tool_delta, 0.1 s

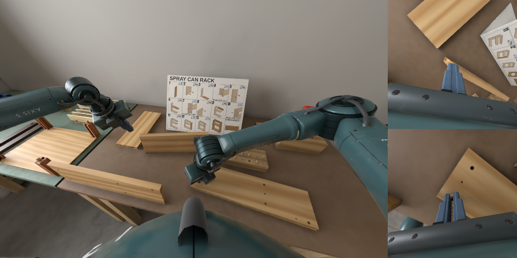R 22 463 236, -8 99 15, 88 -1 48, 6. L -263 353 394, 18 93 32, 87 -30 39, 0. Base. Head 0 42. Camera 514, 0 67 74, 100 0 0

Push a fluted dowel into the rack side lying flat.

R499499508500500500494 L500500500
